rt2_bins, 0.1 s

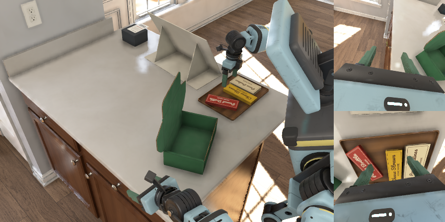R 425 -409 81, 0 0 -100, -28 -96 0, 94. L 553 349 163, 77 -40 -50, -47 -89 0, 70. Base. Camera 283 851 969, 26 -70 -66, -94 -34 0

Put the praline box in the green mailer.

0 128 128 128 128 128 128 36 128 128 128 128 128 128 92 128 128 128
